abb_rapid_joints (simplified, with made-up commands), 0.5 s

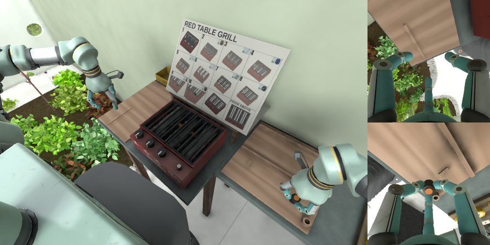R joints 105 61 -124 108 -112 80 -75, 444 -365 55, 0 0 -100, 12 -99 0, 20, tips 0 -18 146, 16 9 146, -15 8 146. L joints 118 72 -122 111 -114 98 -90, 411 419 141, 0 0 -100, -11 -99 0, 74, tips 0 45 147, 39 -22 146, -39 -23 146. Torso joints 399. Base. Camera 117 -200 676, 51 39 -77, 54 -84 -7
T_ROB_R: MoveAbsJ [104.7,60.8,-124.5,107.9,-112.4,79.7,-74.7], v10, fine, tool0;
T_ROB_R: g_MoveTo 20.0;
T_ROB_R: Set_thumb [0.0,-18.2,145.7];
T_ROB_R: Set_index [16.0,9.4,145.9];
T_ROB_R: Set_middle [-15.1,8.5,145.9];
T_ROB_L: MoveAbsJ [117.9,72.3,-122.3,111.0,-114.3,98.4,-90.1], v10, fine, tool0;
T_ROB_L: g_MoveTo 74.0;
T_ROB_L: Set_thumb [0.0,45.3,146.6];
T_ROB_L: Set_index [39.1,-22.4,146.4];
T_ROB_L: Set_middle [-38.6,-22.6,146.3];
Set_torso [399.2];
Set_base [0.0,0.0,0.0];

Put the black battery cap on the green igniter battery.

T_ROB_R: MoveAbsJ [109.4,48.5,-123.2,123.4,-111.9,79.9,-99.0], v300, fine, tool0;
T_ROB_R: g_MoveTo 5.0;
T_ROB_R: Set_thumb [0.0,-6.2,139.4];
T_ROB_R: Set_index [-0.2,-0.4,136.6];
T_ROB_R: Set_middle [1.2,-1.1,136.4];
T_ROB_L: MoveAbsJ [117.8,72.2,-122.3,111.0,-114.3,98.2,-90.1], v10, fine, tool0;
T_ROB_L: Set_thumb [0.0,45.4,146.5];
T_ROB_L: Set_index [39.8,-22.3,147.0];
T_ROB_L: Set_middle [-38.5,-22.4,146.2];
Set_base [-0.1,-0.1,0.0];
